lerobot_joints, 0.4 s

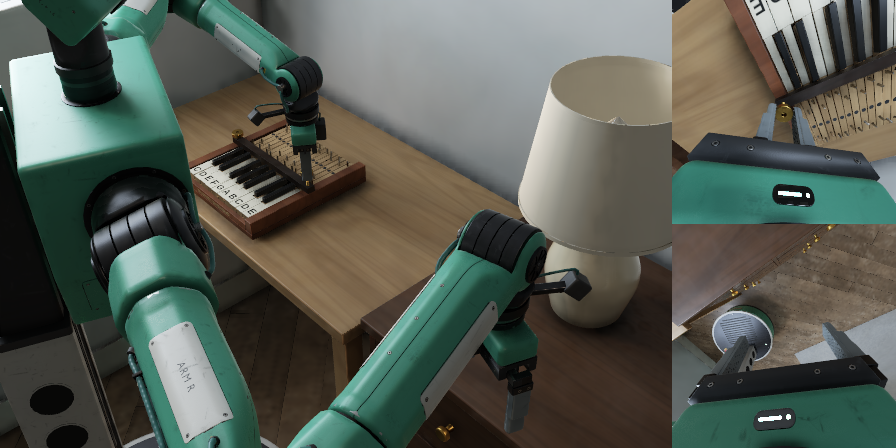R joints 17 87 -4 120 -86 103 -149, 416 -479 1058, 0 0 -100, 0 -100 0, 110. L joints 93 67 -114 128 -102 72 47, 426 310 876, 0 0 -100, 26 97 0, 24. Torso joints 638. Base. Camera 61 -1060 1824, 23 76 -61, 94 -33 -5
{"right_j1.pos": 17.4, "right_j2.pos": 86.9, "right_j3.pos": -3.9, "right_j4.pos": 120.3, "right_j5.pos": -85.7, "right_j6.pos": 103.1, "right_j7.pos": -148.6, "right_grip.pos": 100, "left_j1.pos": 93.4, "left_j2.pos": 67.4, "left_j3.pos": -114.3, "left_j4.pos": 127.6, "left_j5.pos": -102.1, "left_j6.pos": 72.4, "left_j7.pos": 47.0, "left_grip.pos": 22, "t1.pos": 638.1, "forward.pos": 0.0, "left.pos": 0.0, "turn_left.pos": 0.0}

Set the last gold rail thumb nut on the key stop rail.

{"right_j1.pos": 17.3, "right_j2.pos": 86.9, "right_j3.pos": -3.9, "right_j4.pos": 120.3, "right_j5.pos": -85.6, "right_j6.pos": 103.1, "right_j7.pos": -148.6, "right_grip.pos": 100, "left_j1.pos": 92.8, "left_j2.pos": 67.1, "left_j3.pos": -114.5, "left_j4.pos": 127.6, "left_j5.pos": -103.0, "left_j6.pos": 72.0, "left_j7.pos": 47.5, "left_grip.pos": 0, "t1.pos": 638.1, "forward.pos": 0.0, "left.pos": 0.0, "turn_left.pos": 0.0}
